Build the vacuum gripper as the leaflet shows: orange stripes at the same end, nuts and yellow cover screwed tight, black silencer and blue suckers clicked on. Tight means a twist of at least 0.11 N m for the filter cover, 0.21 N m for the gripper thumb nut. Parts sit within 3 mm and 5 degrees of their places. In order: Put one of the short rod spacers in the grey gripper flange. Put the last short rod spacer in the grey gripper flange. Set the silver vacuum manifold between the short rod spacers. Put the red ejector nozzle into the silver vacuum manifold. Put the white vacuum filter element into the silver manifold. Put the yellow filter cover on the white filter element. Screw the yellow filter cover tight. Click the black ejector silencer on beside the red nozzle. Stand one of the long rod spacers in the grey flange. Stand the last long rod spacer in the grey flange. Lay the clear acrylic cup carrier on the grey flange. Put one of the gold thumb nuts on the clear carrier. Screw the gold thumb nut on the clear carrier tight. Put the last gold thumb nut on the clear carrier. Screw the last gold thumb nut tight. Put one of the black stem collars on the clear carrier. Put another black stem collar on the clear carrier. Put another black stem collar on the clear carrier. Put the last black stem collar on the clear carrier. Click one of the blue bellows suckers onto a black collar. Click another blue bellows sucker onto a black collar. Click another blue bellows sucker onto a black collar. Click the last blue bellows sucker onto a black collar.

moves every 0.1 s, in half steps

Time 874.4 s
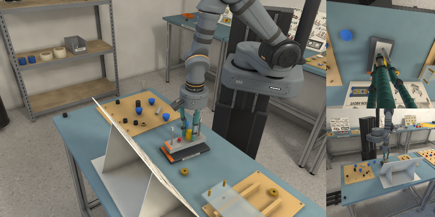C532 R529649445500600500598500482032e546519447

R499500501500454500504
R500500500500406500500
R501500499500386500500
R500500500500382500500
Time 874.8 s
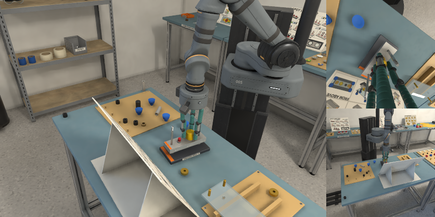C532 R529649445500600500593500538036e545519446

R500500500500382500500
R500500500500390500500e496500501
R500500500500432500500
R500500500500486500491
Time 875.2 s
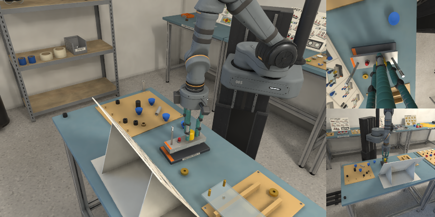C532 R529649446500600500543500590036e545518446

R500500500500546500500
R500500500500594500500
R500500500499614501500
R500500500499618501500
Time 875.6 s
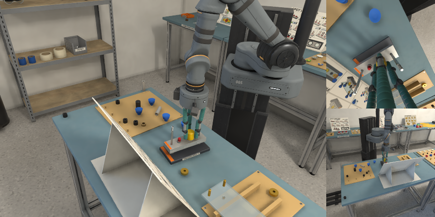C532 R529649445500600500585500553032e546519446

R500500500500618500500
R500500500500610500500
R499500501500568500500
R499500501500516500510
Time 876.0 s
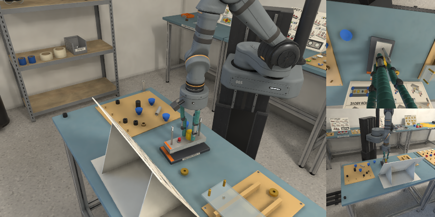C532 R529649445500600500598500482032e546519447

R499500501500454500504
R500500500500406500500
R500500500500386500500
R500500500500382500500e500500503
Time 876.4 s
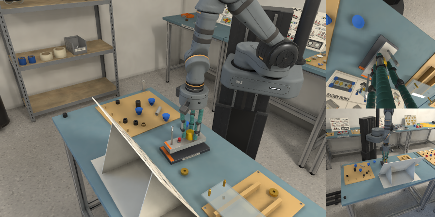C532 R529649446500600500593500538036e545519446

R500500500500382500500
R501500501500390500500
R500500500500432500500
R499500499500486500491
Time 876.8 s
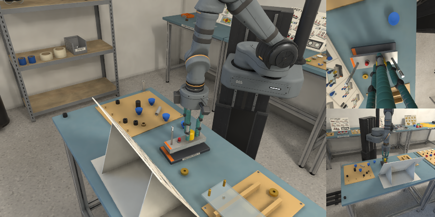C532 R529649446500600500543500590036e544518446

R501500499500546500500
R501500501500594500500
R499500501500614500500
R499500501500618500500
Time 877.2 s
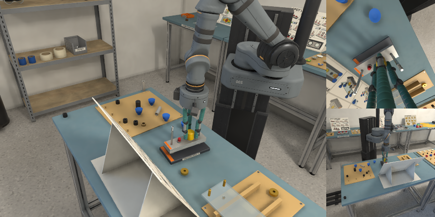C532 R529649445500600500585500553032e545519446

R500500500499618501500
R500500500499610501500
R499500501500568500500
R499500501501524501500
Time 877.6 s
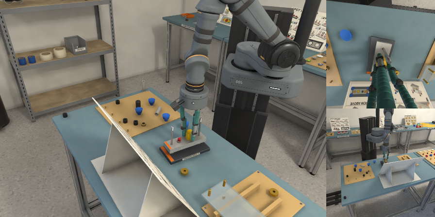C532 R529650445501600500598499482032e546519447

hold
hold
R499500501500450500510e504500502
R499500501500400500504
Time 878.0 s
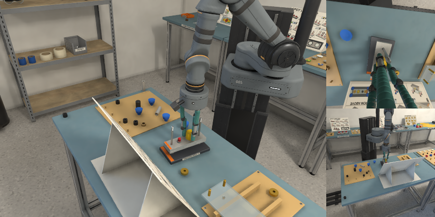C532 R529650445500600500600500495033e546519446

R500500500499382501500
R500500500499382501500
R500500500500384500500
R500500500500392500500
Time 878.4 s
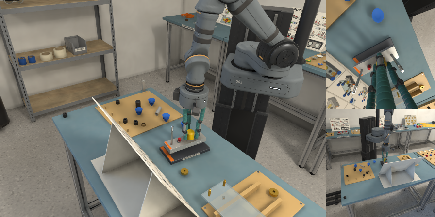C532 R529650446500600500567500574036e545519447

R500500500500432500500
R500500500500484500491
R500500500500546500500
R501500501500594500500
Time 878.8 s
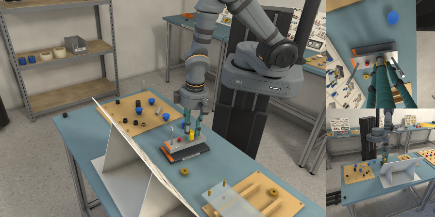C532 R529650445500600500555500583033e544519446

R500500500500614500500e508502503
R500500500500618500500
R500500500500618500500
R500500500500610500500
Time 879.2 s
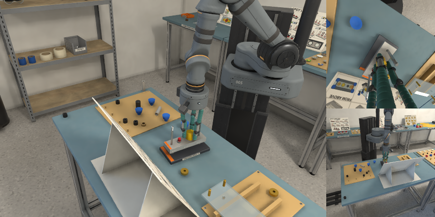C532 R529650445500600500598500522032e546519446

R499500501500568500500
R499500501500516500510
R499500501500454500504
R500500500500406500500
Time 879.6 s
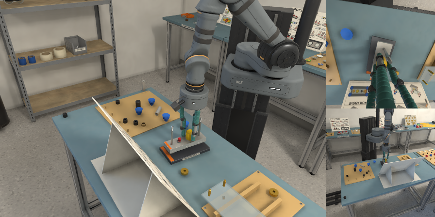C532 R529650446500600500600500496038e545519447

R500500500500386500500
R500500500500382500500
R500500500500382500500
R500500500500392500500
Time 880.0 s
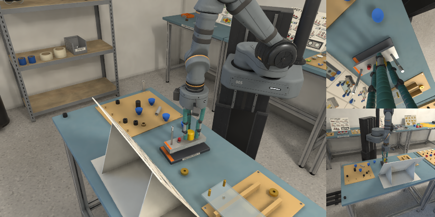C532 R529650445500600500567500575036e544518446

R500500500500434500500
R500500500500484500491
R500500500500546500500
R500500500500594500500
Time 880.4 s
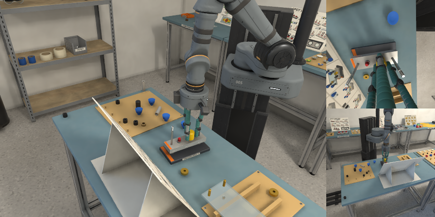C532 R529650446500600500555500583033e543518446

R500500500500614500500
R500500500500618500500
R500500500500618500500
R500500500500610500500
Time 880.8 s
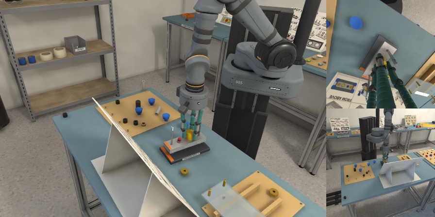C532 R529650445500600500598500522032e544519446

R499500501500568500500
R499500501500516500510
R499500501501454501504
R500500500501406501500
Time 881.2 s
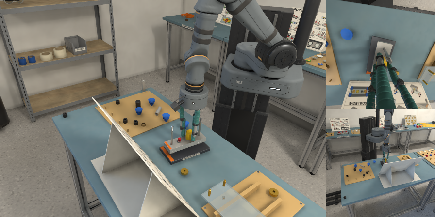C532 R529650446500600500600500496040e544519446

R501500499500386500500
R500500500499382499500
R499500501500382500500
R500502500500392500500
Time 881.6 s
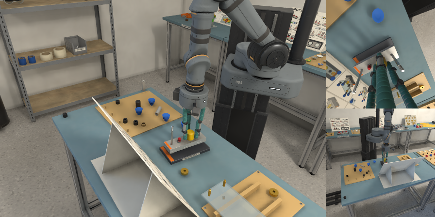C532 R529650445500600500567500575036e539517446

R503502500500434500500
R501500501499486499491
R499500501499546499500
R499502501500594500500
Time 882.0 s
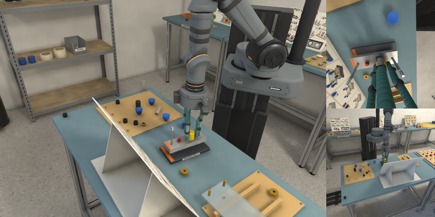C532 R529650445500600500555500583034e537517446

R500502500500614500500
R500500500500618500500
R500500500500620500500
R500500500500610500500
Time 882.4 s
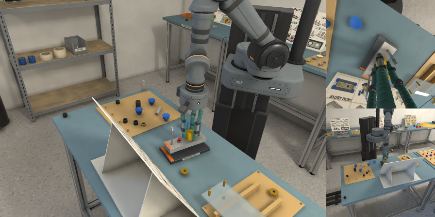C532 R529650445500600500599500510032e538517446

R500500500500566500500
R500500500500514500510
R500500500500454500504
R499500501500406500500
